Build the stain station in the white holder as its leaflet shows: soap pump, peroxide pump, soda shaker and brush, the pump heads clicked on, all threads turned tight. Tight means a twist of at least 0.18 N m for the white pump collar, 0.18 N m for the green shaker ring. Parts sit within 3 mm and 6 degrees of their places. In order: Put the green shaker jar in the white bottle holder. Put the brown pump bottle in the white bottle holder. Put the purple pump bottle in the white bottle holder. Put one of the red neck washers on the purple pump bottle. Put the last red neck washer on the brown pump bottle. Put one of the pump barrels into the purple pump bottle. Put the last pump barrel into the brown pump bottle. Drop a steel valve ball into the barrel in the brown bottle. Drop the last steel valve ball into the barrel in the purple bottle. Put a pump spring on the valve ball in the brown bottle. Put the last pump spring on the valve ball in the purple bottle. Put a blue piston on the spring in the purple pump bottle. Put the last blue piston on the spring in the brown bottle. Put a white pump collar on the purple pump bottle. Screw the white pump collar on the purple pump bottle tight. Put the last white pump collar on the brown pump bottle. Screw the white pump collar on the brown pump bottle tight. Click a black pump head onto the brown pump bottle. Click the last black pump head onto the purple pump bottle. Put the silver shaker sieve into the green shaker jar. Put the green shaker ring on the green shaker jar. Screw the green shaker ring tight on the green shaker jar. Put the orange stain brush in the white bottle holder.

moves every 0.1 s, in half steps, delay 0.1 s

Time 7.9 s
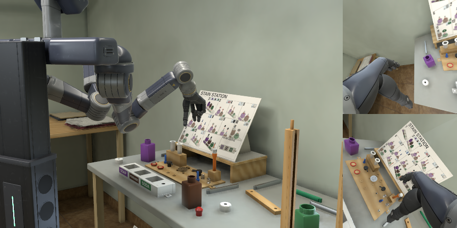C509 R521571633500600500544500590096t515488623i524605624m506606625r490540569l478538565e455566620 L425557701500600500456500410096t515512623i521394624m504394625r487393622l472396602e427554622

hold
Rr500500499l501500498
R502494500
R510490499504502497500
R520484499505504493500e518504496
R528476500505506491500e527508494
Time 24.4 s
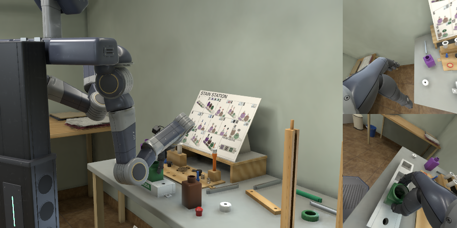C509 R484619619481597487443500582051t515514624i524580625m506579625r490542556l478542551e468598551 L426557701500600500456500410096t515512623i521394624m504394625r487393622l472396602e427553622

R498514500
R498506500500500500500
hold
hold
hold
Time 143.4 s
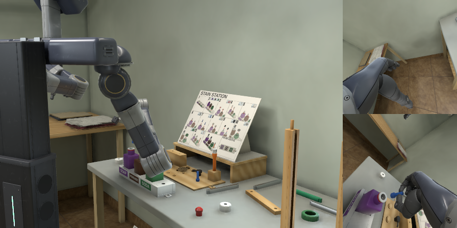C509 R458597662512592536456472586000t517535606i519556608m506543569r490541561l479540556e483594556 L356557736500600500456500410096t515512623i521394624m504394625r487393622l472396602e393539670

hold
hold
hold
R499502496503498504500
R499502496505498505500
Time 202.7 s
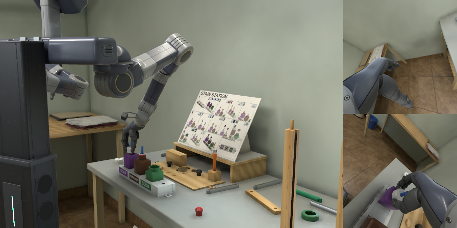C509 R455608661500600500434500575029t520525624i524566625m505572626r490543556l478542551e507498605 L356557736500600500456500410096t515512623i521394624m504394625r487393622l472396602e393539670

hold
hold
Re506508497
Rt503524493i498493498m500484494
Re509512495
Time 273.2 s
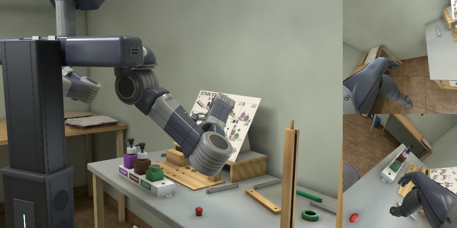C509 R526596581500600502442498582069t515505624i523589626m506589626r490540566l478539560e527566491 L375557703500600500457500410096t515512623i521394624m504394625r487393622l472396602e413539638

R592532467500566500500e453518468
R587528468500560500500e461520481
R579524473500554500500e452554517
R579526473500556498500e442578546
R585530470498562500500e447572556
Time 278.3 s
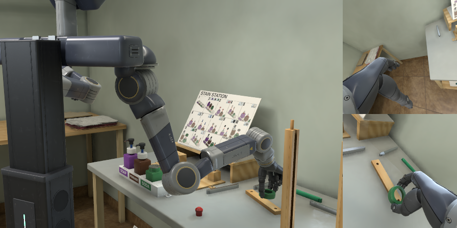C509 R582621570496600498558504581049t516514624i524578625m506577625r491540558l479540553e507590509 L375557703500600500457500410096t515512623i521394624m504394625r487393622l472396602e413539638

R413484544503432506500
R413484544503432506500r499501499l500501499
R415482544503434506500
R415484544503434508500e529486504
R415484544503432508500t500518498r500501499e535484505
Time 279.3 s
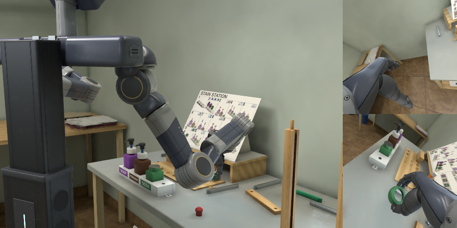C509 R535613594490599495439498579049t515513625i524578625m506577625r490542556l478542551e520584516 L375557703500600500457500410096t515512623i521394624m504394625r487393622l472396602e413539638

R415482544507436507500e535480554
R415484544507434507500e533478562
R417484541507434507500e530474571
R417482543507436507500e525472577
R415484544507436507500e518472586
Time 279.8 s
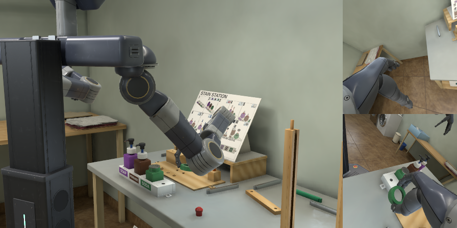C509 R512608606488599494405490529049t515513625i524578625m506577625r490542556l478542551e528578533 L375557703500600500457500410096t515512623i521394624m504394625r487393622l472396602e413539638

R415484542507434507500e511470593
R415484542507434509500e509458596
R417488541509436509500e501452599
R422496539509442507500e485458597
R441508528507456505500e476476574
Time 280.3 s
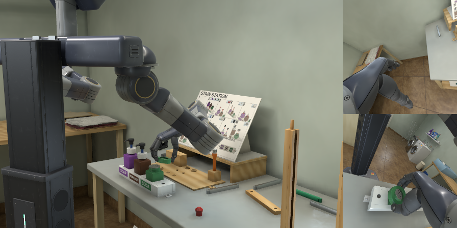C509 R489606617485599492407483468049t515513625i524578625m506577625r490542556l478542551e528567559 L375557703500600500457500410096t515512623i521394624m504394625r487393622l472396602e413539638

R462516517505472505500e478488549
R483512506503486504500
hold
hold
hold
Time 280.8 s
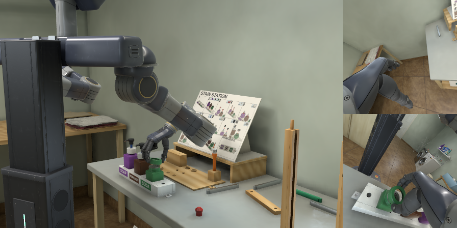C509 R484608620484598492412482455049t515513625i524578625m506577625r490542556l478542551e525566565 L375557703500600500457500410096t515512623i521394624m504394625r487393622l472396602e413539638

R500498498
hold
R500500498504502501500t502519497r500501500l500500499
R502502498508502503500
R502504498508500503500
R502504498
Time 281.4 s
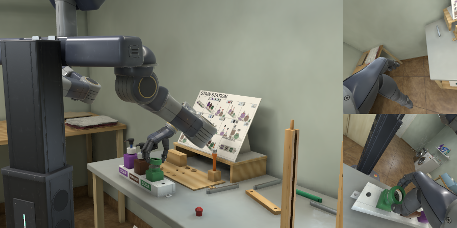C509 R484608620483598496412482456049t516513625i524578625m506577625r490543556l478542551e525567563 L375557703500600500457500410096t515512623i521394624m504394625r487393622l472396602e413539638

R499506496
R499512496
R497512496
R494506497502500498500
R493504495505500491500
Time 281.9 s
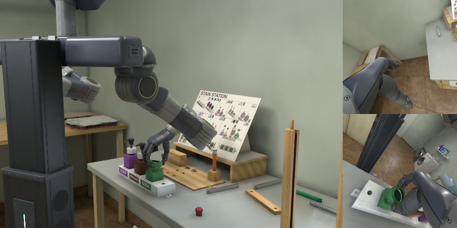C509 R484611620482598496412482455049t516513625i524578625m506577625r490543556l478541551e525568562 L375557703500600500457500410096t515512623i521394624m504394625r487393622l472396602e413539638

R493504495508500485500
R495504495510500483500
R497506496510500483500
R497506496506500487500
hold
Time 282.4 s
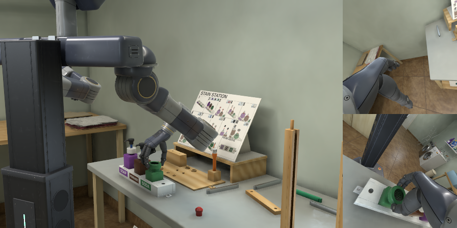C509 R483613620496600504411498454049t516513625i524578625m506577625r490543556l478541551e526569560 L375557703500600500457500410096t515512623i521394624m504394625r487393622l472396602e413539638

R500500498500500498500
hold
hold
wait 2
R501500496
Rt500518497m500489497
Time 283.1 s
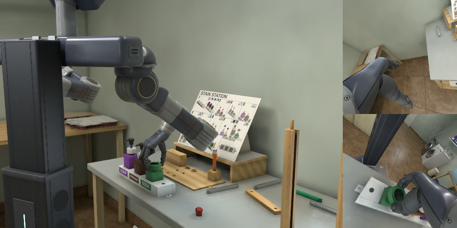C509 R483613620498600504411500455049t516514625i524578625m506577625r490543556l478541551e526569560 L375557703500600500457500410096t515512623i521394624m504394625r487393622l472396602e413539638

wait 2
Rt500509499i500496500m500495499
R500500498500498500500t501500500i500501500m500500501
Rt500499500i500502500m500502500
R502500498500494500500t500498500i500503500m500503500
R502500500497458496500t500497500i500504500m500504500
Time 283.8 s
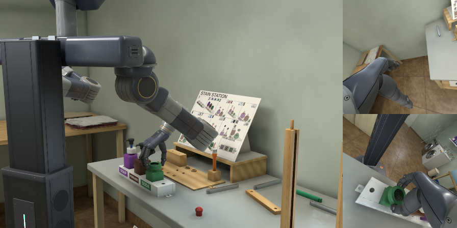C509 R483613619498600504412500453053t516511624i524580625m506579626r490543556l478541551e526569561 L375557703500600500457500410096t515512623i521394624m504394625r487393622l472396602e413539638

R500500500493418493500t500494500i500506500m500507500r500499502l500499501e487428586
R496498501495400495500t499496500m500507500r500500504l501498505e487398599
R500496500498404498500t499499500m500504500r500499505l501499504e481406581
R500496498500440500500r500499503l501498504
Rm500499500r500497504l500499504
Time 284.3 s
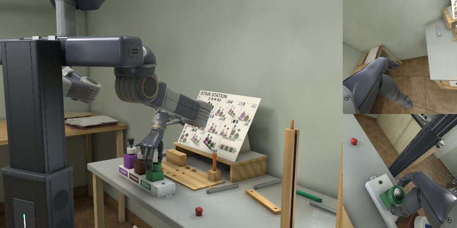C509 R483613620500600500460500408064t515507624i524586625m507587626r490543560l478540554e522551579 L375557703500600500457500410096t515512623i521394624m504394625r487393622l472396602e413539638

hold
Rr500498503l500501503
R502500498500500500500t500504500i500496500m500496500r500500503l501500502
Rt500505500i500495500m500495500
Rm500495500
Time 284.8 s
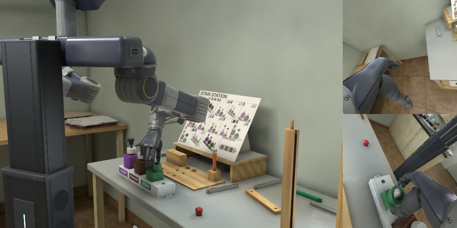C509 R484613620500600500469500405059t515509624i524584625m506584626r490539565l479539559e522550580 L375557703500600500457500410096t515512623i521394624m504394625r487393622l472396602e413539638

Rt500504500i500495500m500495500
Rt500504500i500495500m500494500
Rt500504500i500495500m500494500
Rt500505500i500498500m500498499
Rt501516498i499494499m500494498r500501498l500501498
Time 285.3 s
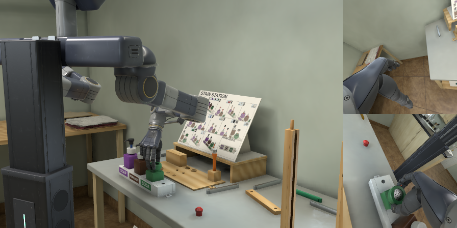C509 R484613620500600500469500405050t515513625i524579626m506578625r490540566l479539559e522550580 L375557703500600500457500410096t515512623i521394624m504394625r487393622l472396602e413539638

Rt502526495i499489498m500490496r500500497l501500497
Rt502527495i499488498m499488497l501500497
R499500496500508500500t502527495i499486498m499486497r500500497l501500497
R499500496500542500500r500500497e517508479
R499502496500580500500r500500497l500500498
R502502498500598500500t502527494r500500497l500500498e544530434
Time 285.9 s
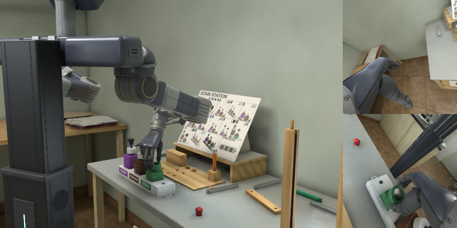C509 R483613620501600500449500414048t515515624i524578625m506578625r490540561l479539555e523551578 L375557703500600500457500410096t515512623i521394624m504394625r487393622l472396602e413539638

R502502498500602502500
R502502498502602502500i498486498r500501497l500501498e541536412
R500502498500602500500
R500502498500602500500
R500502498500602500500r499501499l500501499e515536405
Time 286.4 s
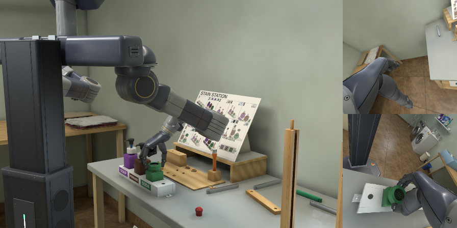C509 R483613620500600500400500501048t515515624i524578625m506578626r491541557l479540552e535562551 L375557703500600500457500410096t515512623i521394624m504394625r487393622l472396602e413539638

R500502498500602500500
R500502500500602500500
R500502500500600498500r500501499l500501499
R500504498500598498500
R500504498500598500500
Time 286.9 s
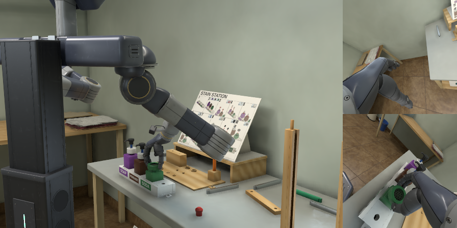C509 R484613620500600500442501582048t515515624i524578625m506578626r490542556l478542551e534572531 L375557703500600500457500410096t515512623i521394624m504394625r487393622l472396602e413539638

R500502500500600500500
R500502500500602498500
R500502500500604498500
R502502500500604498500
R502502498500598498500e424540551
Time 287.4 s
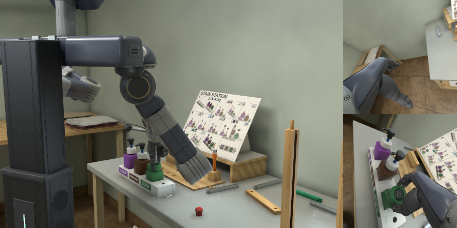C509 R484613620499600500523500597048t515514624i524578625m506577626r490542556l478542551e518586529 L375557703500600500457500410096t515512623i521394624m504394625r487393622l472396602e413539638

R501502496500564498500
R499502496500526498500
R501502496
hold
hold
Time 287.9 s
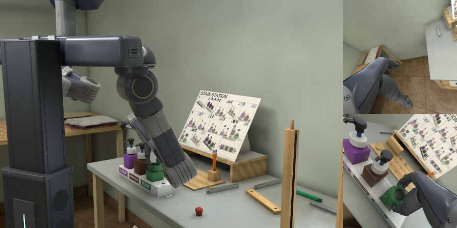C509 R484614620500600501559500581048t515514624i524578625m505577626r490542556l478542551e507592536 L375557703500600500457500410096t515512623i521394624m504394625r487393622l472396602e413539638

R500500498498498500500t502522496i499489498m501489497r500501500
Rt501508499i499496499m500496499
Rt500499500i500501500m500501500r500499500
R499500496500494500500t500498500i500502500m499502500r500499500
R500500498500458500500t500497500i500503500m500503500e527490472
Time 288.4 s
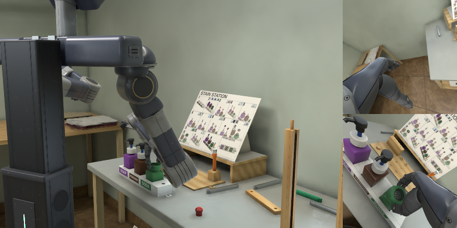C509 R484614620500600500556500583052t515512624i524580625m505579626r490542556l478542551e508592536 L375557703500600500457500410096t515512623i521394624m504394625r487393622l472396602e413539638

R500500498500418500500t500497500i500504500m500504500
R501498496502400500500t499494500i500506500m501507500r500499502l500499501e581454457
R499498496502396502500t500496500r500499506l501498505
R499500496500394502500t500498500m501503500r500499505l500499504
R500498498500396502500l500499503
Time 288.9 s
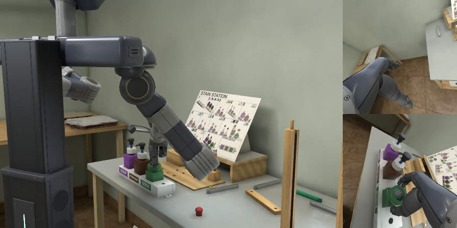C509 R483614620500600499482501598064t515507624i524586625m506586626r490540560l479540554e523583528 L375557703500600500457500410096t515512623i521394624m504394625r487393622l472396602e413539638

R500498498500398502500t500501500r500500502l501498503
R500496500500400502500r500500502l501498503
R500496500502400502500r500500502
R498496500502398502500r500500502l500500502
R498498498500396502500r500500502
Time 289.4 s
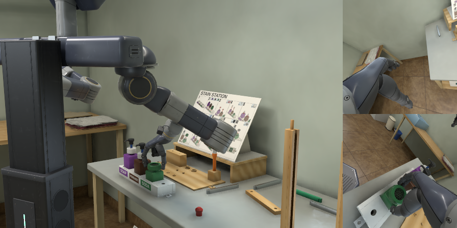C509 R484614620501600500406501534063t515507624i524586625m507586626r490540564l479538558e538563543 L375557703500600500457500410096t515512623i521394624m504394625r487393622l472396602e413539638

R498498498500394502500r500500502
R498498498500396502500l500501501e473464602
R500498498500396500500
R500498498502396500500
R500498498502398500500e453462589
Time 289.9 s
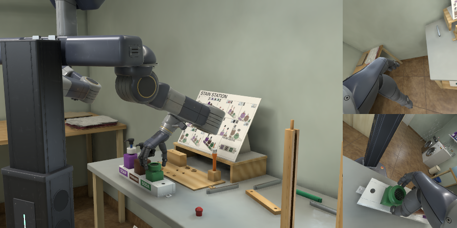C509 R484614620500600500414500448063t515507624i524586625m507586626r490540566l479539560e532556564 L375557703500600500457500410096t515512623i521394624m504394625r487393622l472396602e413539638

R501500496500398500500
R502500498500402500500
R500498498500436500500
R500498498500476498500
R501500496
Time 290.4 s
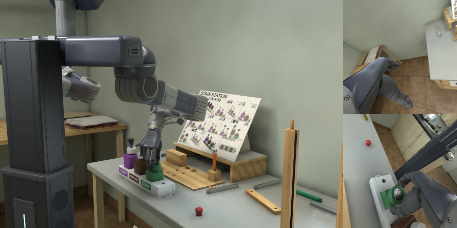C509 R483613620500600500475500403063t515507624i524586625m507586626r490540566l479539560e521549581 L375557703500600500457500410096t515512623i521394624m504394625r487393622l472396602e413539638

hold
Rt500503500i500496500m500496500
Rt500505500i500495500m500495500
Ri500495500m500495500
Rt500505500i500495500m500495500
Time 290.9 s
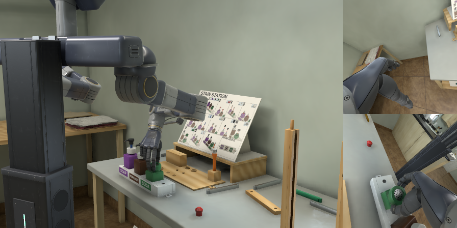C509 R484614620500600500474500403055t515511624i524582625m507582626r490540566l479539560e521549581 L375557703500600500457500410096t515512623i521394624m504394625r487393622l472396602e413539638

Rt500504500i500495500m500495500
Rt500499500i500495500m500494500
Rt500504500i500499500m500498499
Rt501515498i499495499m500494498r500500498l500500498
Rt501526496i499491499m499491497r500500497l501500497
Rt502527495i499488498m499488497
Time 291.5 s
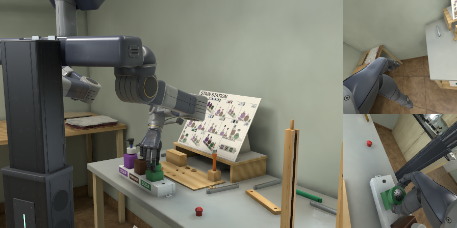C509 R484614620500600500474500403051t515513624i524578625m507578625r490540565l479539559e521549581 L375557703500600500457500410096t515512623i521394624m504394625r487393622l472396602e413539638

R500498498500504502500t501527495i499486498m500486497r500500497l501501497e502494500
R500500498502538502500i499485498r500500497e518504483
R502502498502578500500l500500498
R501502496500600500500t502527494i498486498m499486496r500500497l500500498
R501502496500604500500e546534423
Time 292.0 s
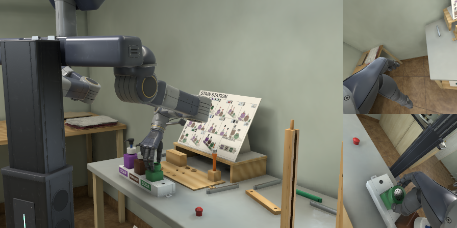C509 R483614620500600501448500415048t514514624i525578625m507578625r491540561l479540555e525551577 L375557703500600500457500410096t515512623i521394624m504394625r487393622l472396602e413539638

R500502498500604500500t503527494r500501497l500501498
R500502498500604500500e538536408
R500502498500604500500
R500502498502604500500r499501499l500501498e521534402
R500502498502604500500
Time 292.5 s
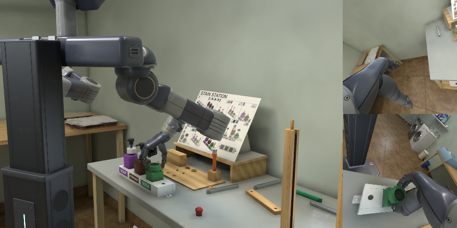C509 R483614620500600499400500496048t514515624i524578625m506578625r491541557l479541553e536560553 L375557703500600500457500410096t515512623i521394624m504394625r487393622l472396602e413539638

R500502500500602500500
R502502498500600500500r500501499
R502502498500596500500
R500502498500594500500
R498502500500596498500
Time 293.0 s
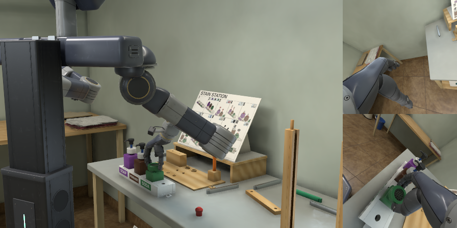C509 R484614620500600500445500583048t515515624i524578625m506578625r490542556l478542551e534572529 L375557703500600500457500410096t515512623i521394624m504394625r487393622l472396602e413539638

R500502500500600498500
R502502500500604500500
R502500500500606500500
R502502498498604498500e414550552
R499502496498578498500
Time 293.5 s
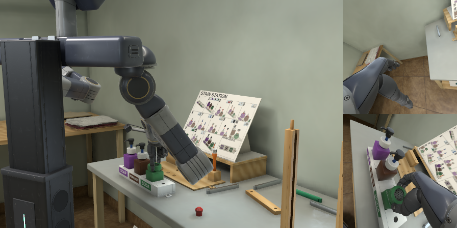C509 R484614620499600501527499596048t515514624i524578625m506578625r490542556l478542551e516588530 L375557703500600500457500410096t515512623i521394624m504394625r487393622l472396602e413539638

R499502496500536498500
hold
hold
hold
hold
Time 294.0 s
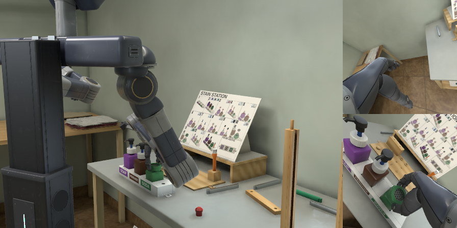C509 R484614620500600501558500581048t515514624i524578625m506578625r490542556l478542551e508591536 L375557703500600500457500410096t515512623i521394624m504394625r487393622l472396602e413539638

Rt502519497i499490499m500491498r500501500
Rt500506500i500497500m500497500r500501500
Rt500499500i500501500m500501500r500499500
R500500498500494500500t500498500i500502500m500502500r500499500
R500500498500460500500t500497500i500504500m500504500
R500498498500422500500t500496500i500504500m500504500e559470458
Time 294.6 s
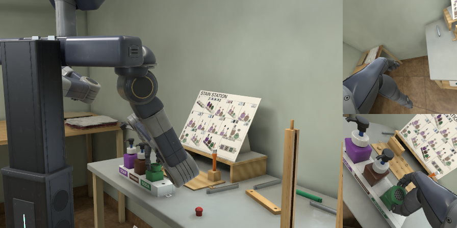C509 R483614620500600500553500585053t515512624i524580626m506580625r490542556l478542551e509591535 L375557703500600500457500410096t515512623i521394624m504394625r487393622l472396602e413539638

R501498496500404500500t500495500i500506500m500506500r500498503l500499501
R501498496500400500500t500497500i500504500r500499506l500498505
R499500496500398500500r500499505l500499504
R500498498500400502500r500500503l501499506
R500498498500402502500r500500502
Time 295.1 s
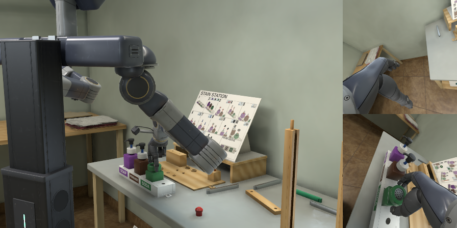C509 R484615619501600499458501591064t515507624i524586626m506586625r490540562l478540556e533573529 L375557703500600500457500410096t515512623i521394624m504394625r487393622l472396602e413539638

R500496500502404502500t500501500r500500502l501499504
R500496500502404502500r500500502l500500502
R500496498500402502500r500500502
R498498498500400502500r500500502
R498498498500400502500
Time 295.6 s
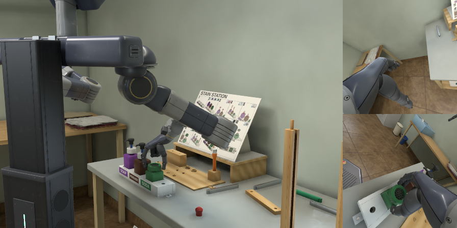C509 R484614619500600500403500523063t515508624i524586626m506586625r490540565l479539559e538561546 L375557703500600500457500410096t515512623i521394624m504394625r487393622l472396602e413539638

R498498498500400500500
R498498498502400500500e471464599
R498498498502400500500
R500498498500400500500
R500500498500402500500e451466583
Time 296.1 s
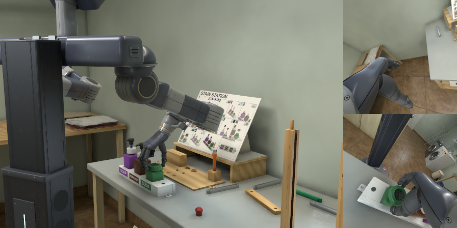C509 R483614620500600500424500435063t515508624i524586626m506586625r490540565l479539559e529553570 L375557703500600500457500410096t515512623i521394624m504394625r487393622l472396602e413539638

R502500498500406500500
R502498498500438500500
hold
hold
hold
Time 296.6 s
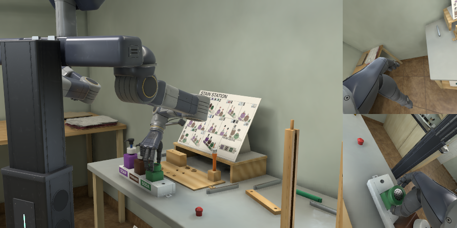C509 R483614620500600500461500408063t515508624i524586626m506586625r490540565l479539559e523549580 L375557703500600500457500410096t515512623i521394624m504394625r487393622l472396602e413539638

Rt500503500i500497500m501497500
Rt500505500i500496500m501495500
Ri500496500m500495500
Rt500504500i500495500m500495500
Rt500504500i500495500m500495500
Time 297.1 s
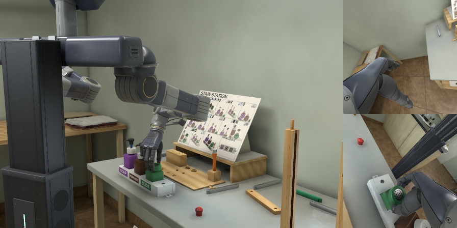C509 R484614620500600500461500408054t515512624i524581626m506581625r490540565l479539559e523549579 L375557703500600500457500410096t515512623i521394624m504394625r487393622l472396602e413539638

Rt500504500i500495500m500495500
Rt500499500i500498500m500500499
Rt500509499i499496499m500496499
Rt501519497i499492499m500492498r500500497l500500497
Rt502528495i499488498m499487497l501500497
R500498498500504500500t502526495
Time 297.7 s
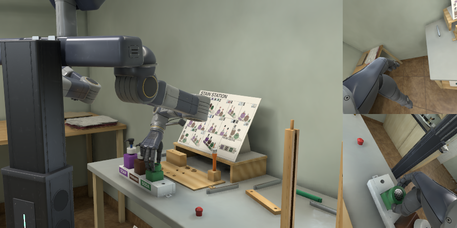C509 R484614620500600500461500408049t515515624i524578625m506579625r490540563l479539557e523549579 L375557703500600500457500410096t515512623i521394624m504394625r487393622l472396602e413539638

R499500496500534500500t502527495i499486498m500485497r500500497l501501498
R499502496500570500500l500500498e533518457
R499502496500590500500r500500497l500500498
R500502498502594500500r500500497l500500498e543528428
R500502498502594500500
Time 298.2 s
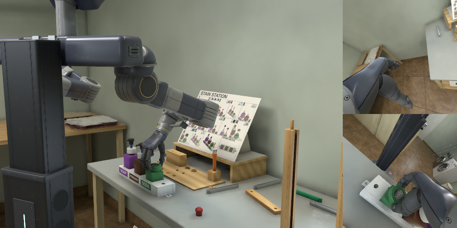C509 R483614619500600500415500447048t515514624i524577625m507578625r491540560l479540554e532554567 L375557703500600500457500410096t515512623i521394624m504394625r487393622l472396602e413539638

R500502500500594500500t502527494r499501497l500501498
R500502500500594500500e527530414
R502502500500594500500
R502502498500594500500r500501499l500501499
R500502498500594500500e508520422
